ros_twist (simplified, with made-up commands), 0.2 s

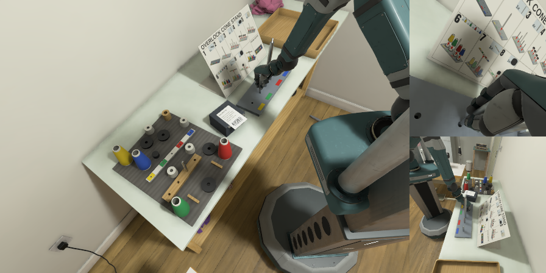R 529 248 869, 0 0 -100, 90 45 0, 4, tips 15 36 124, 22 53 126, 4 56 125. Base. Camera -231 465 1636, 55 7 -83, -5 -99 -11

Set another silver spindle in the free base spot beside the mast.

twist: {linear: {x: 0.002, y: 0.000, z: -0.021}, angular: {x: 0.00, y: 0.00, z: 0.00}}
gripper: {position: 0.000}
thumb: {thumb_x: 0.000, thumb_y: 0.000, thumb_z: 0.000}
index: {index_x: 0.000, index_y: 0.000, index_z: 0.000}
middle: {middle_x: 0.000, middle_y: 0.000, middle_z: 0.000}
cmd_vel: {linear: {x: 0.000, y: 0.000}, angular: {z: 0.00}}
